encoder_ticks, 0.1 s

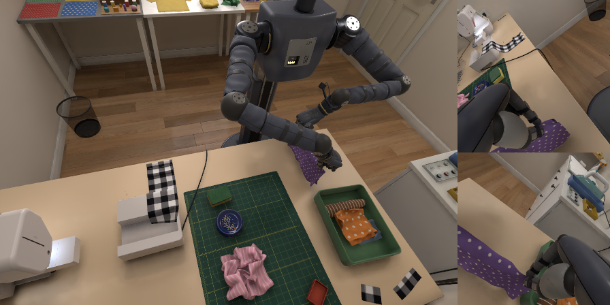R joints 80 28 -97 87 104 -46 -38, 518 -2 911, 0 0 -100, 4 100 0, 0, tips 14 41 125, 17 54 126, 6 45 63, -10 43 56, -22 42 51. L joints 63 39 -88 129 70 -55 -3, 301 3 911, -7 1 -100, 3 100 1, 0, tips 15 -38 125, 16 -52 126, 6 -45 63, -10 -43 56, -22 -42 51. Torso joints 729. Base. Camera 874 -573 1677, -54 23 -81, 28 96 8
2960,2364,940,3042,3232,1521,1617,0,14,41,125,17,54,126,6,45,63,-10,43,56,-22,42,51,2759,2488,1051,3513,2841,1420,2018,0,15,-38,125,16,-52,126,6,-45,63,-10,-43,56,-22,-42,51,729,0,0,2048

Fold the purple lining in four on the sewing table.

2956,2363,940,3038,3230,1523,1614,0,18,64,115,21,30,116,7,45,63,-10,44,55,-22,42,51,2755,2491,1048,3509,2840,1425,2010,0,18,-62,115,21,-28,115,6,-45,63,-10,-43,55,-22,-42,51,729,0,0,2048
